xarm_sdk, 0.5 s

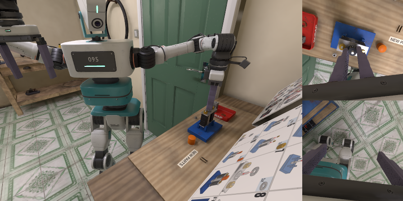R 304 -166 1158, 0 0 -100, 0 -100 0, 128. L 246 532 994, 0 0 -100, 93 -37 0, 20. Camera 784 307 1309, -88 -6 -48, -5 100 -2
right.set_servo_cartesian([304.1, -165.8, 1157.6, -179.8, 0.2, -0.1])
right.set_gripper_position(850)
left.set_servo_cartesian([246.2, 532.0, 994.0, 179.8, 0.2, 68.5])
left.set_gripper_position(135)

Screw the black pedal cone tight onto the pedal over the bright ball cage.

right.set_servo_cartesian([304.2, -165.4, 1157.7, -179.8, 0.2, -0.1])
left.set_servo_cartesian([246.7, 532.8, 994.9, 179.7, 0.0, 43.5])
left.set_gripper_position(235)
